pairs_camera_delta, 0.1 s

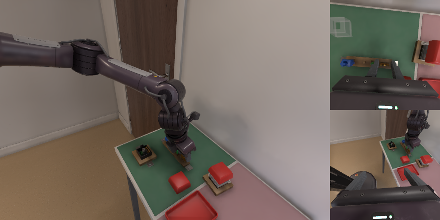R -57 204 247, -18 12 98, 95 -25 21, 110. L 74 168 624, 25 69 68, 55 48 -69, 35. Camera 529, 2 -83 -56

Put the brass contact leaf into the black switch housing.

R: position x=+0 y=+0 z=+0 rotation rx=+0.0 ry=+0.1 rz=-0.1 | L: position x=+0 y=+1 z=+0 rotation rx=+0.2 ry=+0.0 rz=+0.1 grip=-13
